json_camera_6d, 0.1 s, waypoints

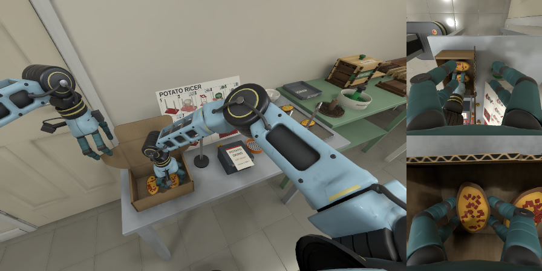R -128 180 655, 9 68 72, -93 32 -19, 45, tips 19 -33 131, 19 29 131, -19 29 131, -19 -31 131. L -319 33 509, 8 69 72, -36 -65 67, 56, tips 19 36 131, 19 -36 131, -19 -36 131, -19 36 131. Base. Head -22 44. Camera 607, 0 -72 -70
{"right": {"position": [-0.128, 0.180, 0.655], "rotation": [0.362, 0.653, -0.665, -0.927, 0.324, -0.187], "gripper": 0.045, "thumb": [0.019, -0.033, 0.131], "index": [0.019, 0.029, 0.131], "middle": [-0.019, 0.029, 0.131], "ring": [-0.019, -0.031, 0.131]}, "left": {"position": [-0.319, 0.033, 0.509], "rotation": [-0.928, 0.314, -0.200, -0.364, -0.651, 0.667], "gripper": 0.056, "thumb": [0.019, 0.036, 0.131], "index": [0.019, -0.036, 0.131], "middle": [-0.019, -0.036, 0.131], "ring": [-0.019, 0.036, 0.131]}, "base": [0.000, 0.000, 0.000], "head": [-0.383, 0.768]}

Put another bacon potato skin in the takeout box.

{"right": {"position": [-0.128, 0.180, 0.655], "rotation": [0.362, 0.653, -0.665, -0.927, 0.324, -0.187], "gripper": 0.031, "thumb": [0.019, -0.030, 0.130], "index": [0.019, 0.023, 0.130], "middle": [-0.019, 0.024, 0.130], "ring": [-0.019, -0.026, 0.130]}, "left": {"position": [-0.319, 0.032, 0.510], "rotation": [-0.923, 0.322, -0.210, -0.376, -0.647, 0.663], "gripper": 0.056, "thumb": [0.019, 0.035, 0.131], "index": [0.019, -0.036, 0.131], "middle": [-0.019, -0.035, 0.131], "ring": [-0.019, 0.036, 0.131]}, "base": [0.000, 0.000, 0.001], "head": [-0.371, 0.769]}
